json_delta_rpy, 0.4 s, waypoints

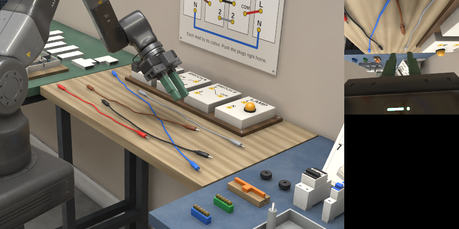R 579 -86 897, 1 -72 -69, 100 1 0, 23. Base. Camera -528 -939 1473, 71 57 -41, 63 -77 3

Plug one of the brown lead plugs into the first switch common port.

{"arm": {"position": {"x": 7.1, "y": -26.4, "z": -85.5}, "rotation": {"roll": -7.6, "pitch": 0.0, "yaw": 5.2}}, "base": {"forward": -0.2, "left": 0.0, "turn_left": 0.0}}
